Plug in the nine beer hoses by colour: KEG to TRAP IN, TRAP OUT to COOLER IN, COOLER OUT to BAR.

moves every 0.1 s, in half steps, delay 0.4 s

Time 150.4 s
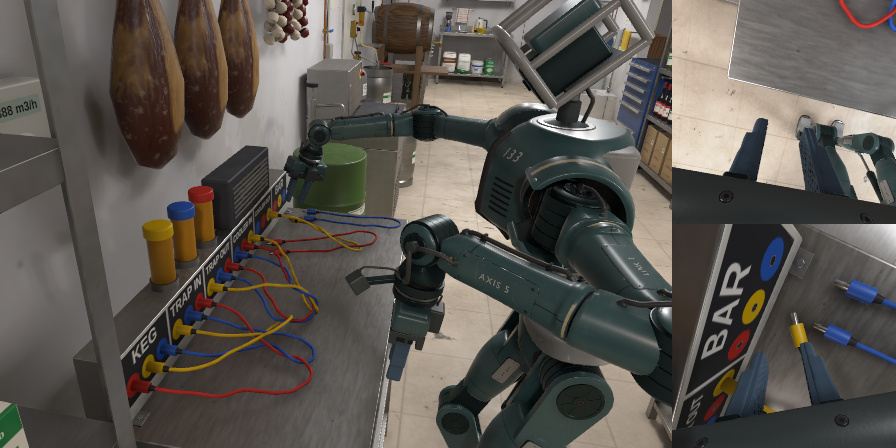C525 R477647605468595503585527545032e569586604 L528630404486599502518500598032e592580353

R500506498504496499490
R498514498506492497500
R498522500507488497500
R498526500510486498500
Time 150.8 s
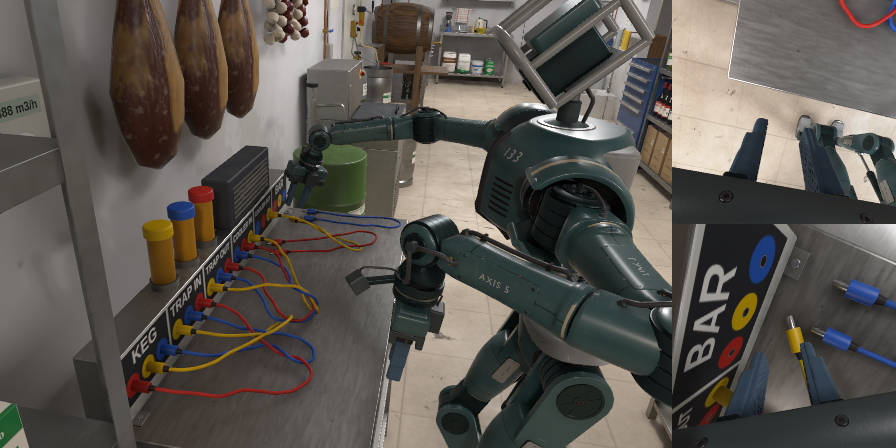C525 R477648605468595503585528545032e569586604 L528630404486599502518500598032e592580353

R498528500512486498500
R498530500512488498500
R498534498508490499500
R498532500506492499500e490506492
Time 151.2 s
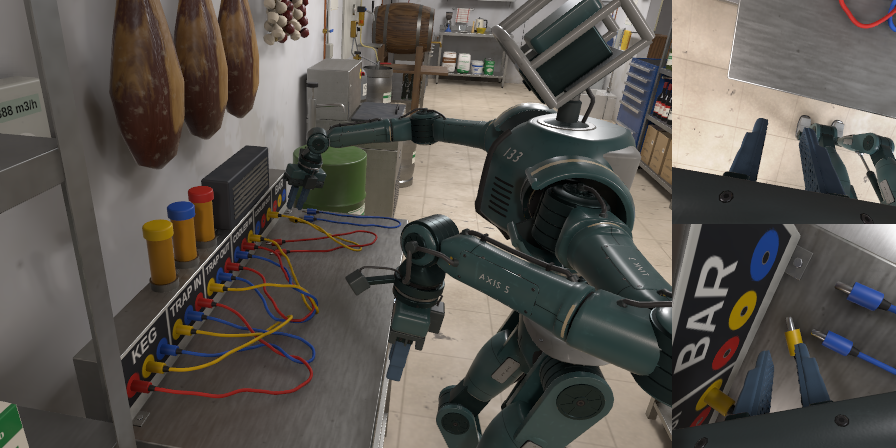C525 R476650605469595505583524550022e568587603 L528630404486599502518500598032e592580353

R498524500
R500516500502498500500
R500510500
hold
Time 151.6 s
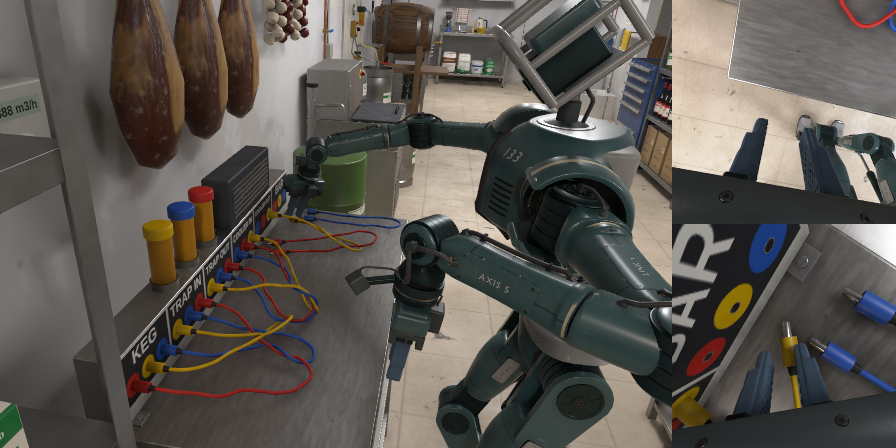C525 R476658605470595510578518560022e565590601 L528630404486599502518500598032e592580353

hold
R500506500500500500478
hold
hold
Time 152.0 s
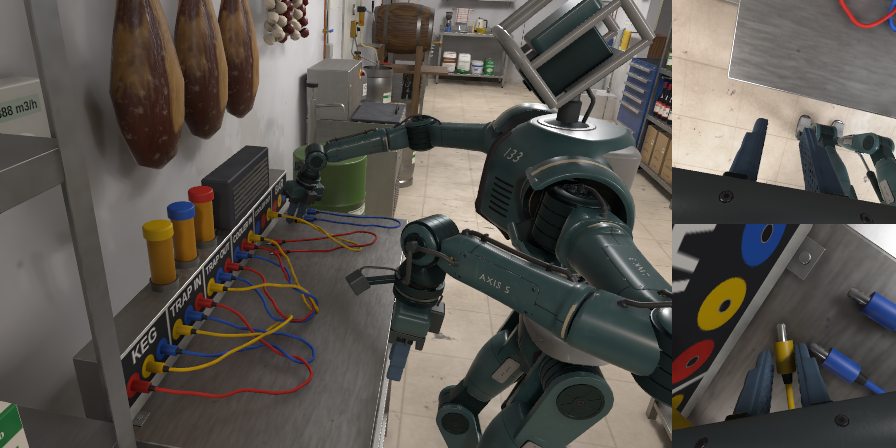C525 R476660605470595511577517562022e565590600 L528630404486599502518500598032e592580353

hold
hold
hold
R506490499500496498500
R510476500500492498500
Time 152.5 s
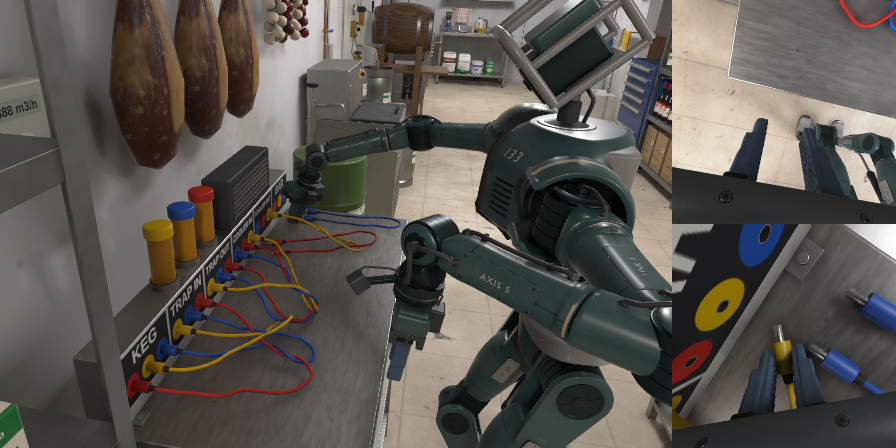C525 R476661605470595511577517562016e565590600 L528630404486599502518500598032e592580353

R511464502504486499500
R511464504506480501500
R509470504508474500500
R507476507510470500500
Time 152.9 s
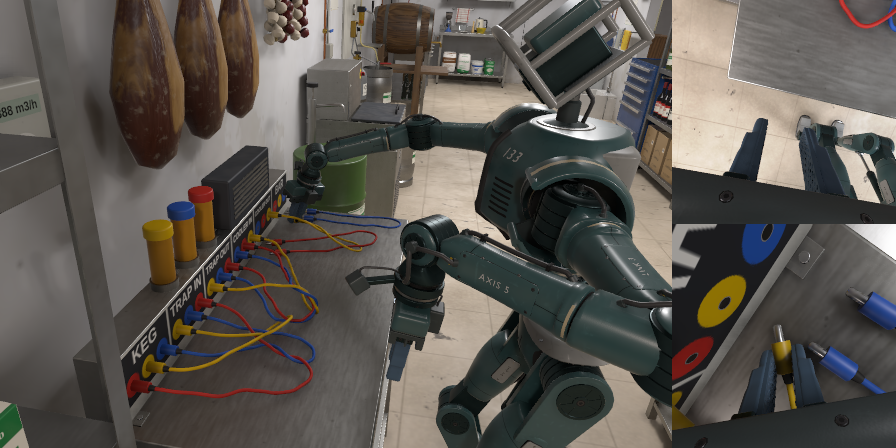C525 R477658605470595510575517564016e566589602 L528630404486599502518500598032e592581353

R507480505512466500500
R507484507511466502500
R505486507511466502500
R503488507511466502500
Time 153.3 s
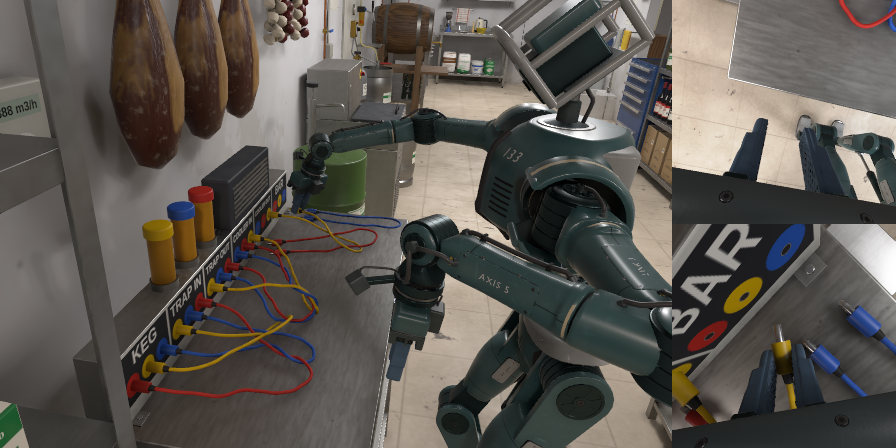C525 R479652606468594510564513576016e569587604 L528630404486599502518500598032e592580353

R501488506511468504500e514490510
R501490508509470504500
R498494511507474505500
R492500510505478503500
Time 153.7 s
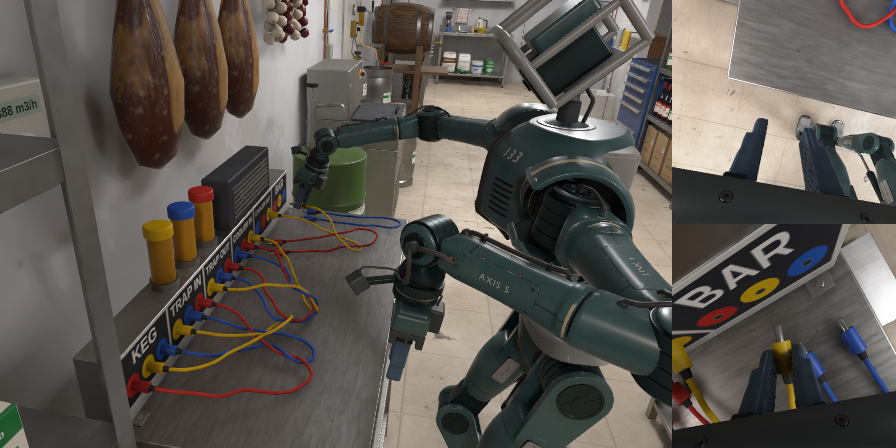C525 R480649607465593510539506592016e573585607 L528630404486599502518500598032e592580353

R481504510504488501500
R475506509
R482504503
hold
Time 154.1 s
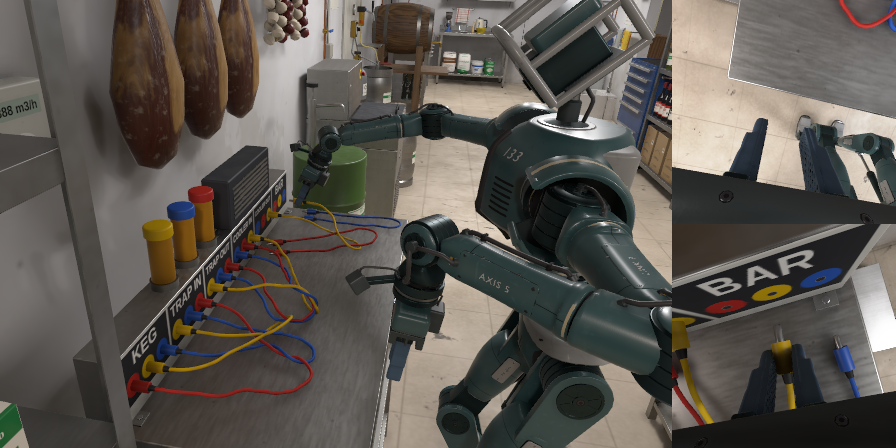C525 R479647609460591507520501598016e575584609 L528630404486599502518500598032e592580353

hold
hold
R493502503
R487504505500498502500
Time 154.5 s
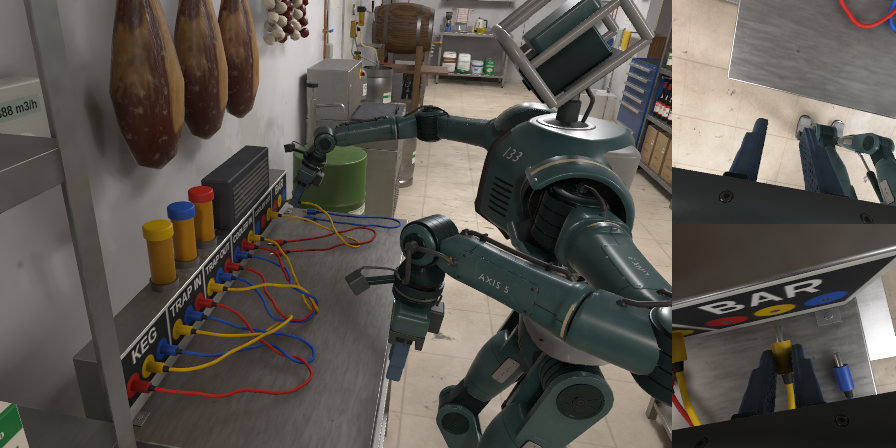C525 R476648610460591508519500598016e572585606 L528630404486599502518500598032e592580353

R485504505
R489500504
R488498502
R490498502
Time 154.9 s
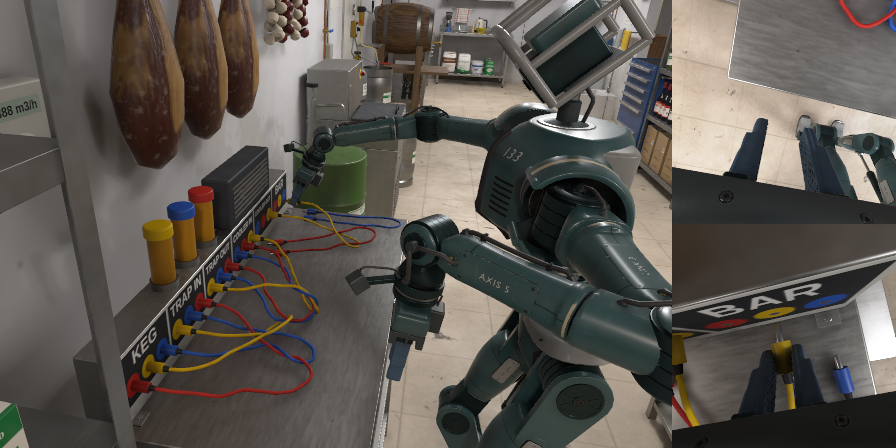C525 R475648611459591508518500598016e571586606 L528630404486599502518500598032e592580353

R490500502
R490500502
hold
hold
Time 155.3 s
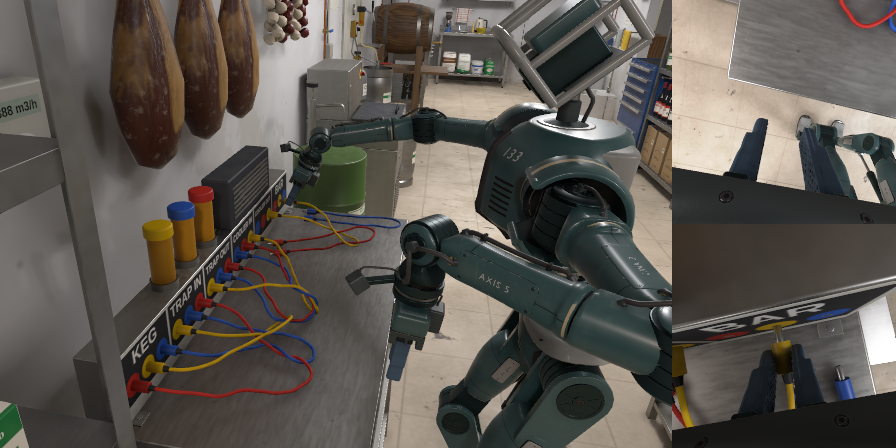C525 R472648611459591507518500598016e568586604 L528630404486599502518500598032e592580353

R488500502
R480502504
R478502504501500504500
R478502504
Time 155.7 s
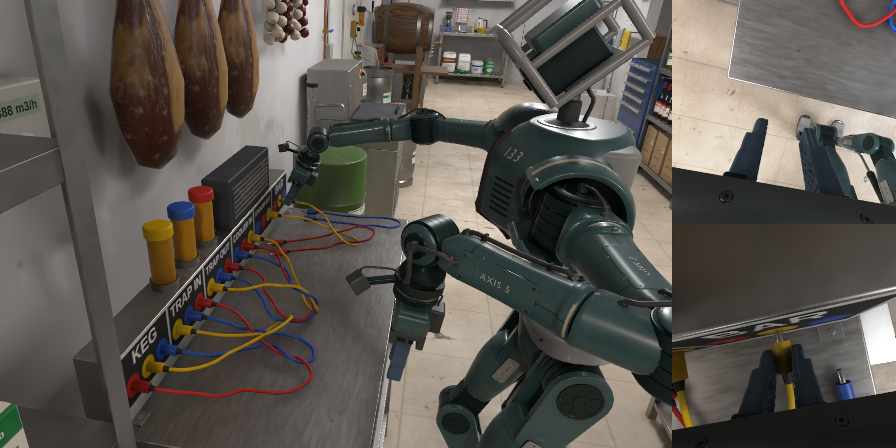C525 R471648612460591508518500598016e567586603 L528630404486599502518500598032e592580353

R472504505
R471504506501500506500
R472504505
R473504507
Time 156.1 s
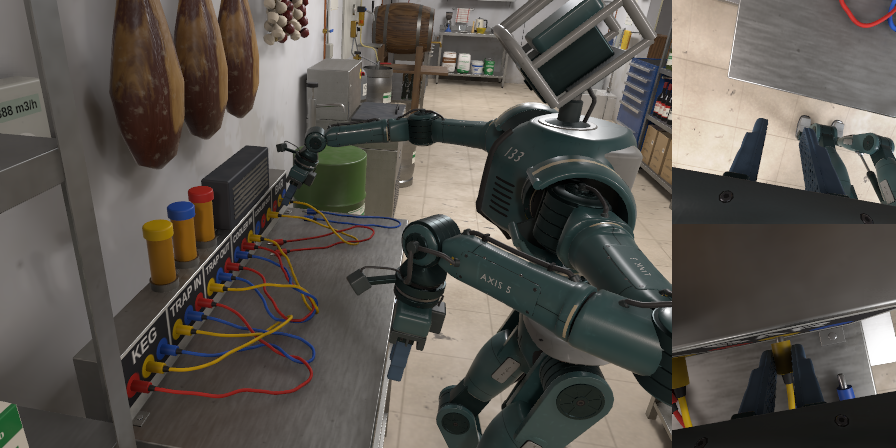C525 R470648612459591507518500598016e566587601 L528630404486599502518500598032e592580353

hold
hold
R483502505501500506500
R490502502501500504500
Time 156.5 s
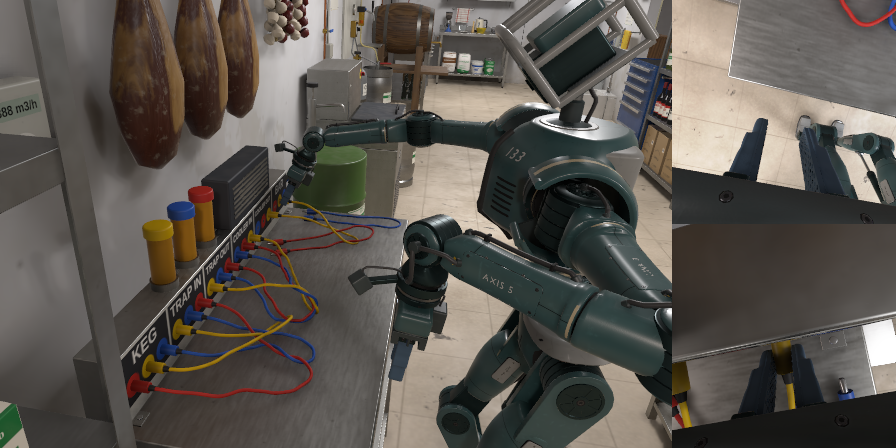C525 R469648612460591507518500598016e564588599 L529630404485599502518500598032e592580353

R496502501500500502500
R500500500
R500500500
hold
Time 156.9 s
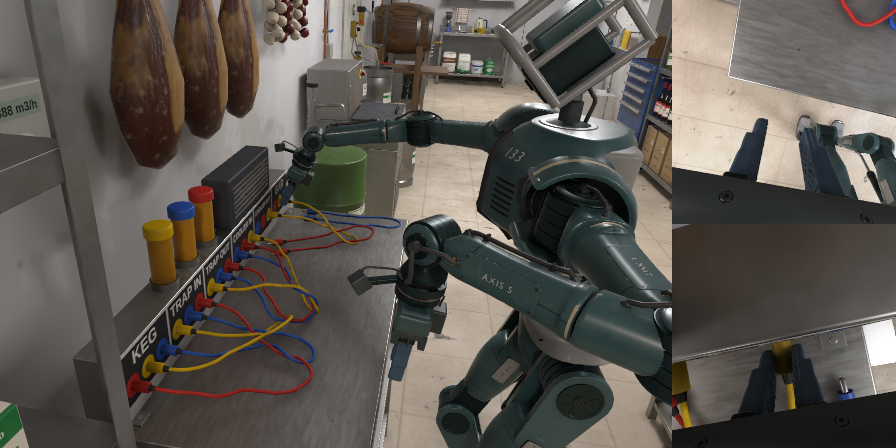C525 R469648612460591507518500598016e564587600 L528630404486599502518500598032e592580353

hold
hold
hold
R502500502
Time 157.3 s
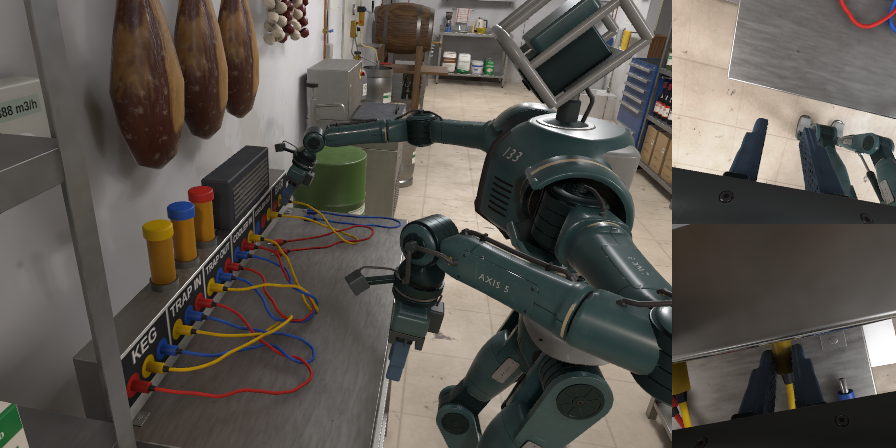C525 R469648612459591507518500598016e565587601 L528630404486599502518500598032e592580353

R504500501
hold
hold
R504500501500500498516
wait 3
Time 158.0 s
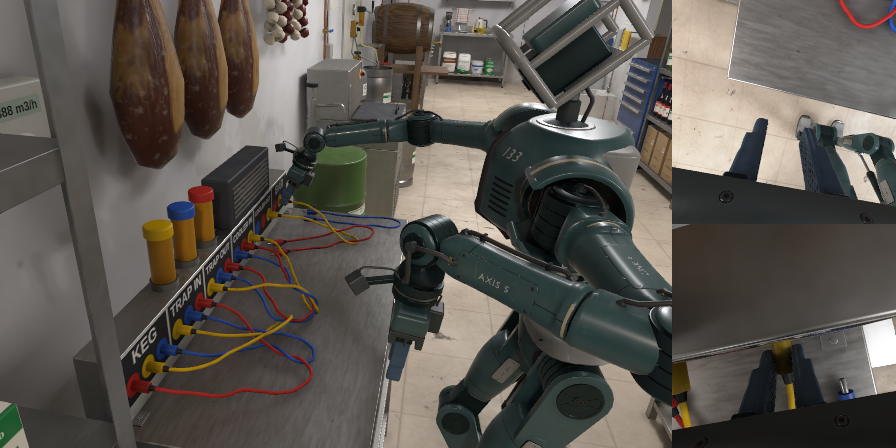C525 R469648612459591507518500598016e565587601 L528630404486599502518500598032e592580353

R502490500
R508470499e512478512
R522450496
R539438493
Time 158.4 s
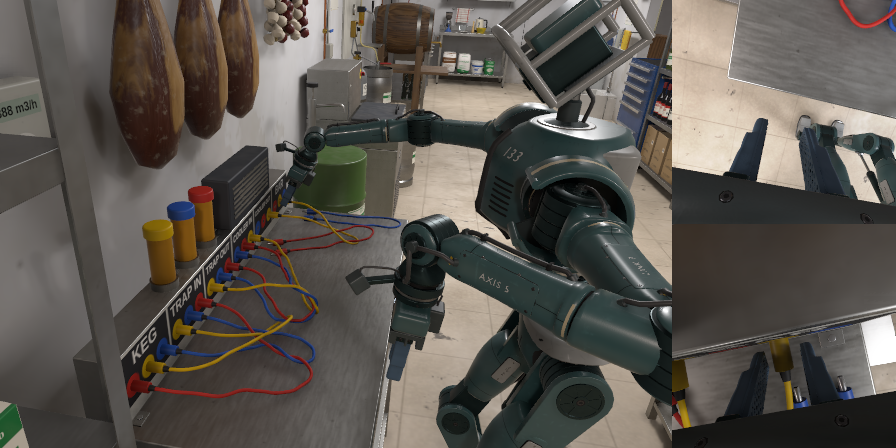C525 R469648612460591507518500598032e565587601 L528630404486599502518500598032e592580353

R543444471500494500500
R531464437500484498500
R507484409500476498500
R487498399500472498500e475494484
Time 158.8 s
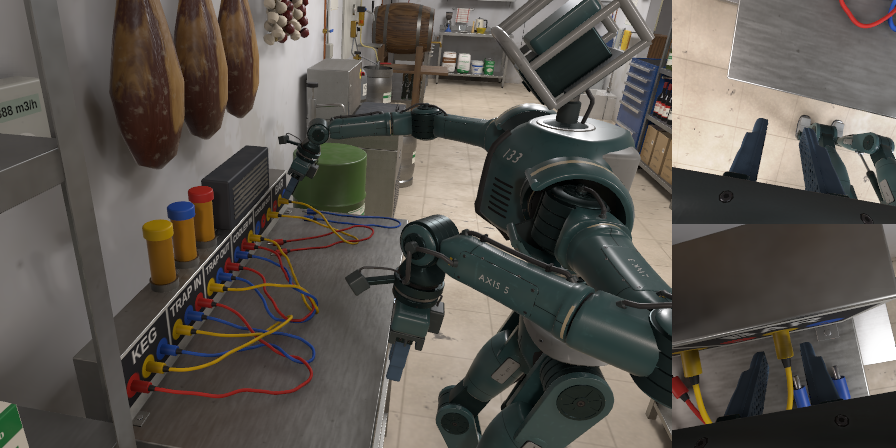C525 R474639611459591507518500598032e571582606 L528630404486599502518500598032e592581353

R477510397500472498500
R471518400500472498500
R472530406500474498500
R474542415500476498500
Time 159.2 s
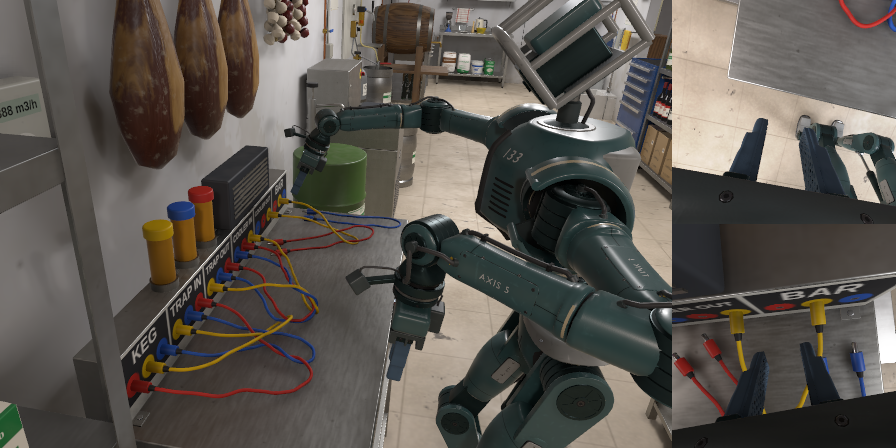C525 R477634597459591502505500600032e574580608 L528630404486599502518500598032e592581353

R482550436500482498500
R491552463500490500500e480518479
R495538487500496500500
R499518496
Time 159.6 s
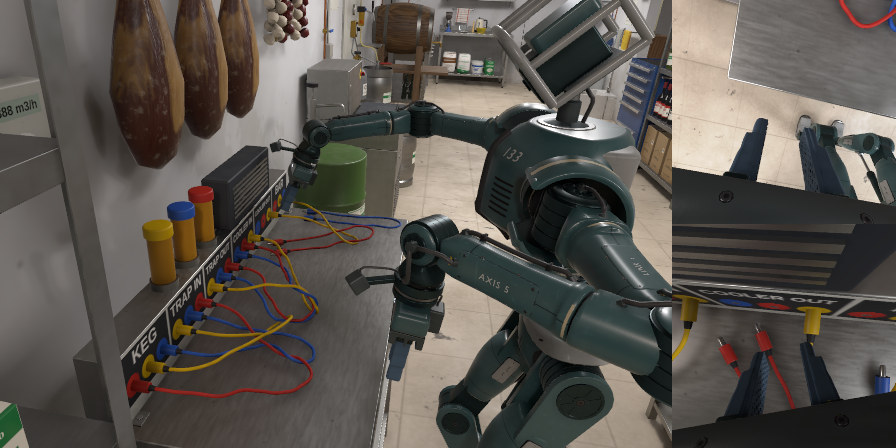C525 R470640573462592493483500598032e563583599 L528630404486599502518500598032e592580353

R500504500
hold
hold
R498514500498494502500
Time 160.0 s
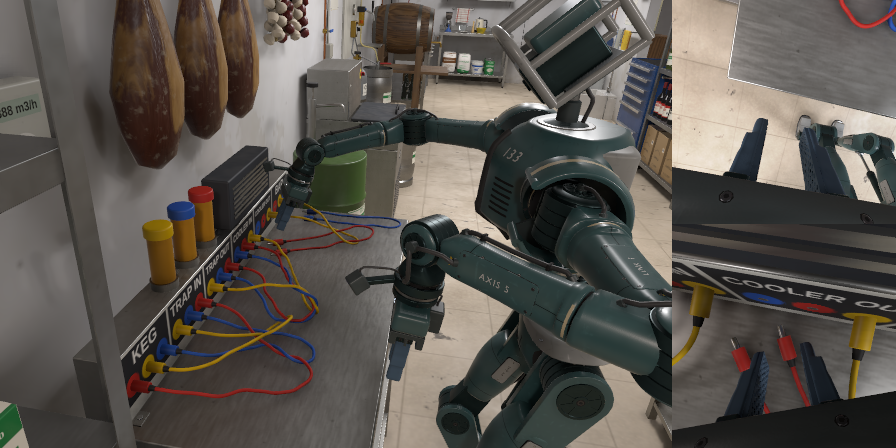C525 R469648568463592492478500598032e560586596 L528630404486599502518500598032e592580353

R498528500498490502500
R498538500498490502500
R498540498498490502500
R498536498500494502500
R498530500500496502500
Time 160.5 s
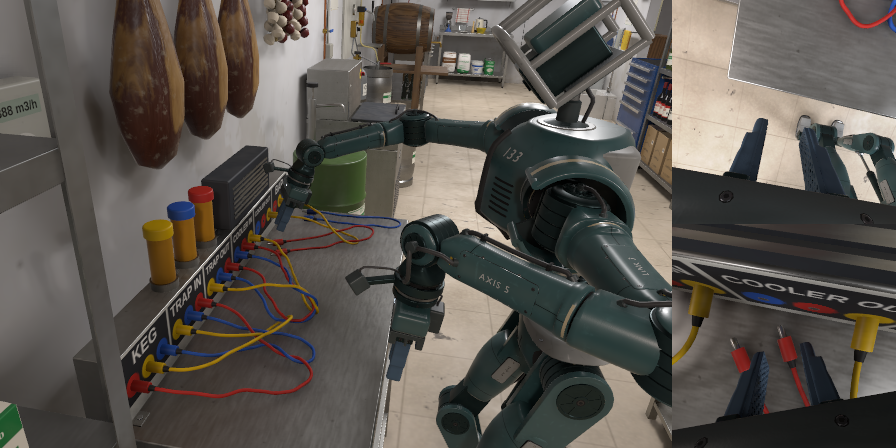C525 R469650568462592490475500597032e560588596 L528630404486599502518500598032e592580353

R498524500
R500516500
R500508500
hold
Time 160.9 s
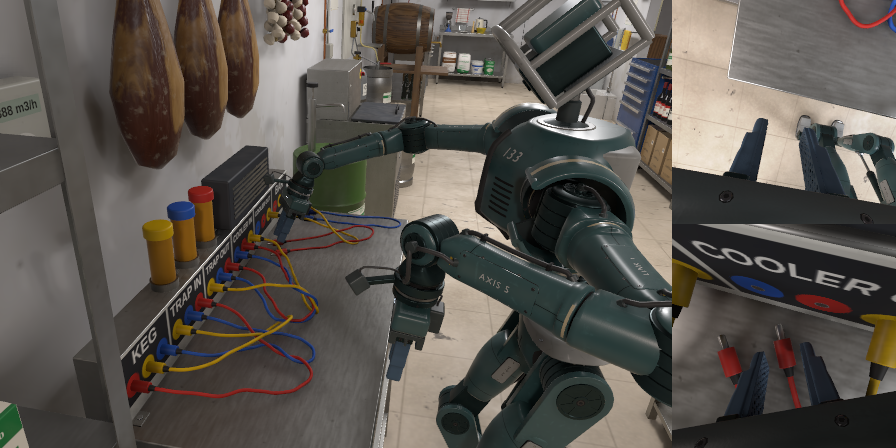C525 R468658568462591487469500595032e560592595 L528630404486599502518500598032e592580353

hold
R500504500500500500468
hold
hold
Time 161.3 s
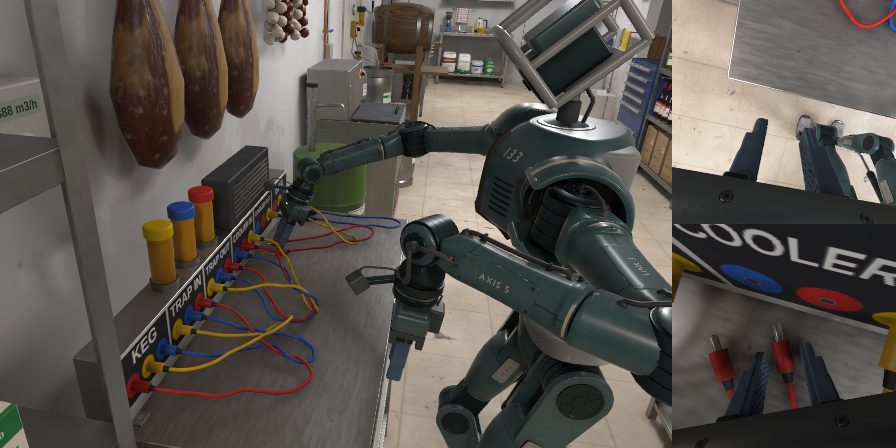C525 R468661568461591487469500595032e560593594 L528630404486599502518500598032e592580353

hold
hold
hold
R508488499
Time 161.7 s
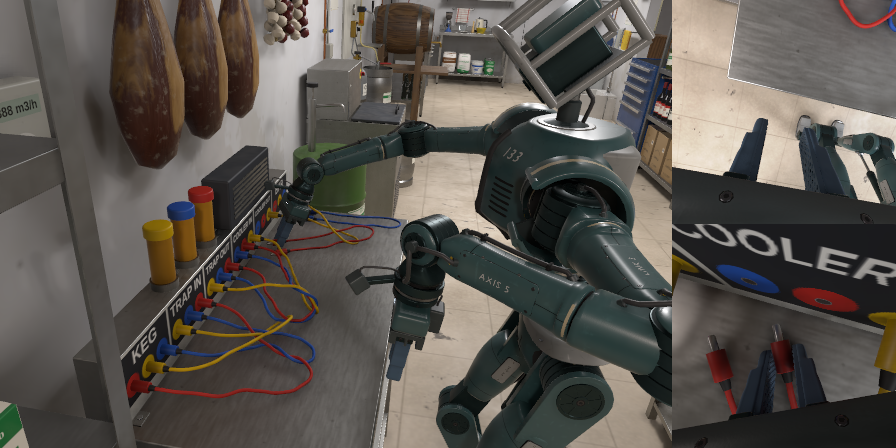C525 R468661569461591487469500595017e560593594 L528630404486599502518500598032e592580353

R516468497
R520444496e515464524
R524430500
R529422515500508498500
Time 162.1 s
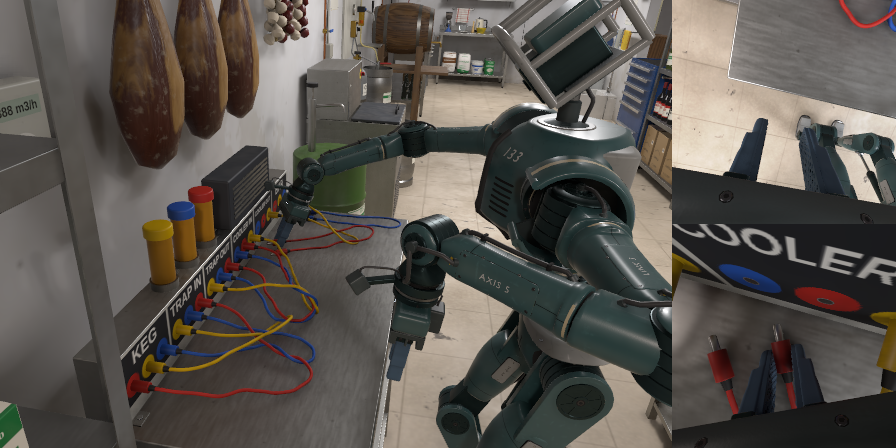C525 R468661568461591487469500595016e560593594 L528630404486599502518500598032e592580353

R533422533500518498500
R535444555500528500500
R533470569500534500500
R531488578500536500500
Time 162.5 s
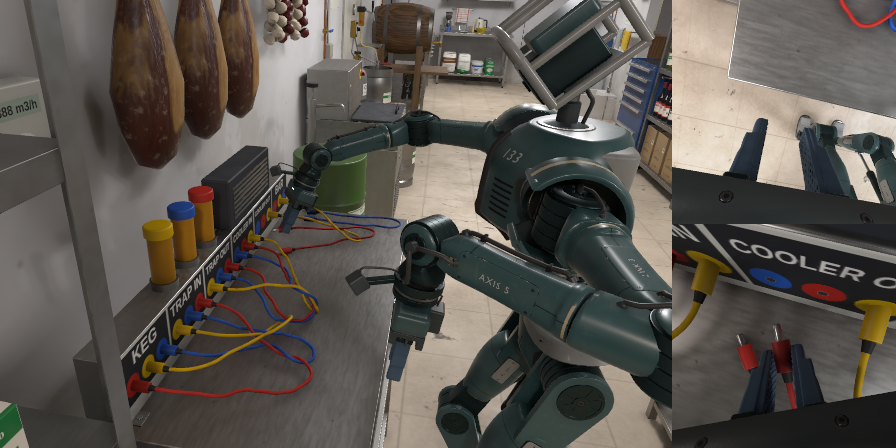C525 R474646569461591488471500596016e565585601 L528630404486599502518500598032e592581353

R527496578500538500500
R517512578500538498500e523496514
R501526573502534498500e509498504
R479538551502520500500
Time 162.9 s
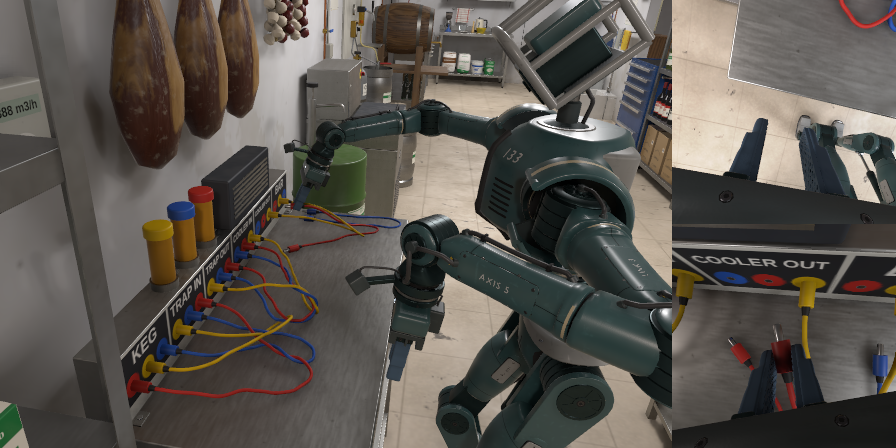C525 R481638583459591497495500600016e575581608 L528630404486599502518500598032e592581353

R459546522500506500500
R457536508500502500500
R466520504
R482506503
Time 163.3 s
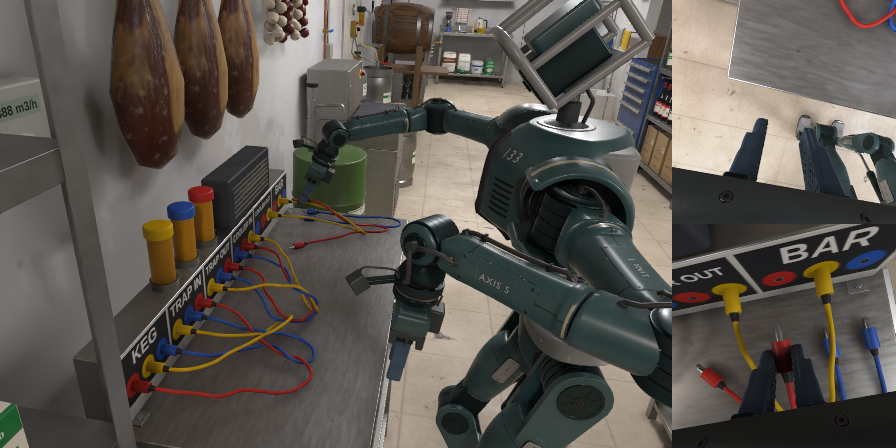C525 R483641597460591507517500599016e577581610 L528630404486599502518500598032e592581353

hold
hold
hold
R490500500500498500500
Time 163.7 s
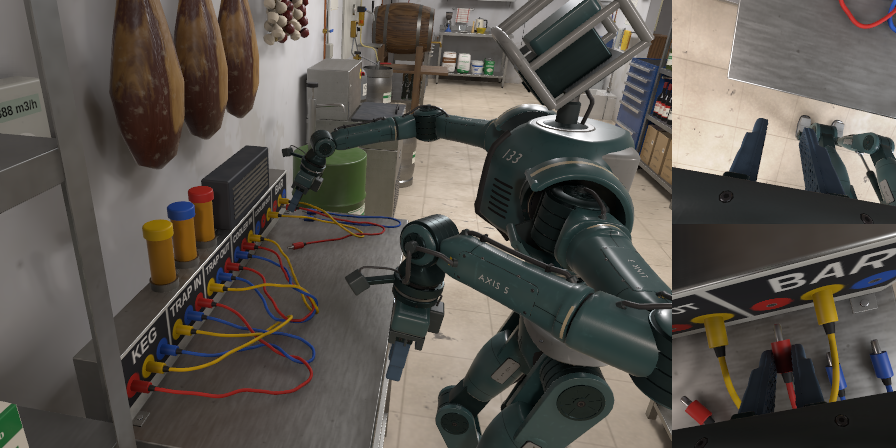C525 R475648599460591507519500598016e570585605 L528630404486599502518500598032e592581353

R482500501
R482502501
R486500501
R488498502500500502500
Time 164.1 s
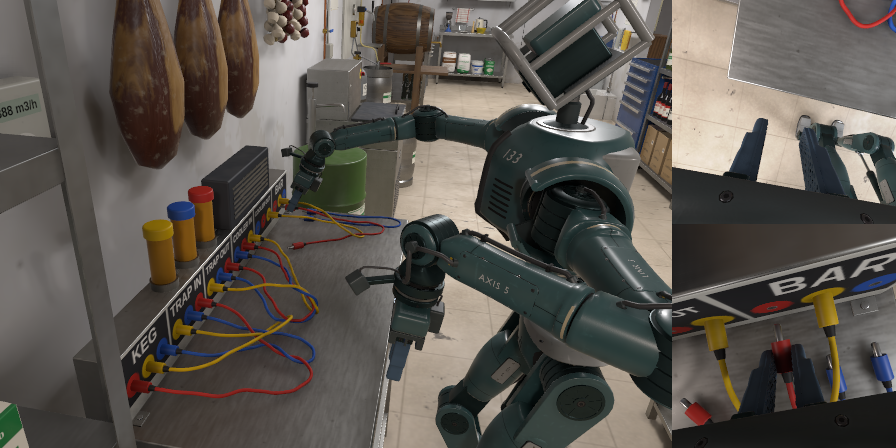C525 R474648599460591507518500598016e570585605 L528630404486599502518500598032e592581353

R490500502
R490500502
R490500502
hold
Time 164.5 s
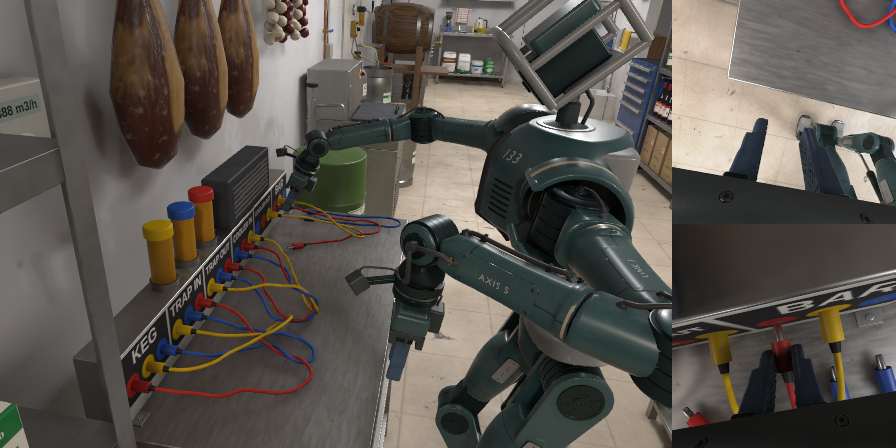C525 R471648600460591507518500598016e567585603 L528630404486599502518500598032e592581353

hold
hold
R488500502
R480502504
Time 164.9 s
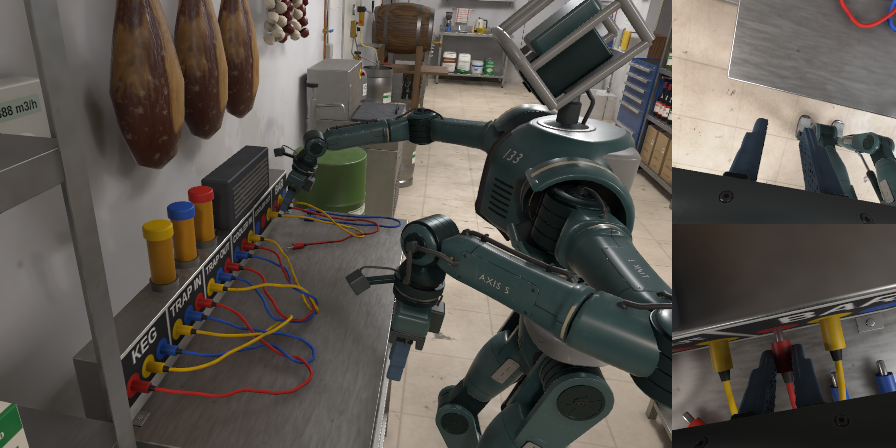C525 R469648600460591507518500598016e565586601 L528630404486599502518500598032e592581353

R476502504501500504500
R476502504
R472504505501500506500
R471504506
R469504506
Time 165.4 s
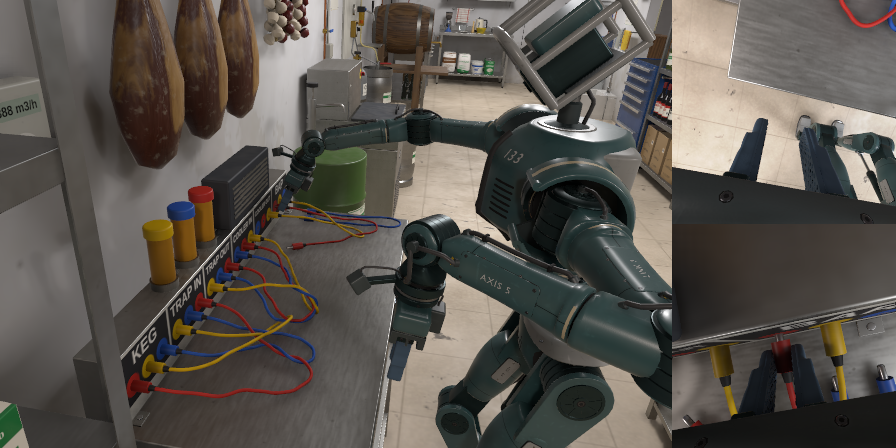C525 R468648600460591507518500598016e564586600 L528630404486599502518500598032e592581353

R471504506
hold
R474504505
R482502503
